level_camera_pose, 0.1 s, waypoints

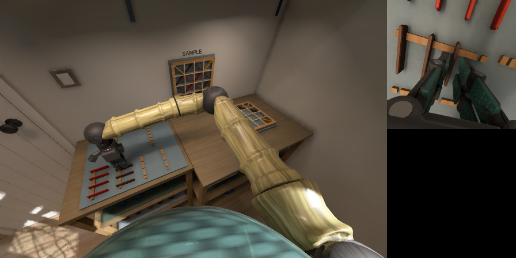R -374 596 347, -1 100 0, -42 0 91, 17. Base. Camera 1457, 0 70 71, 100 0 0
R406649337499600500458500591017 B500500500

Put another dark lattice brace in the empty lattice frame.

R407649337500600500458500591017
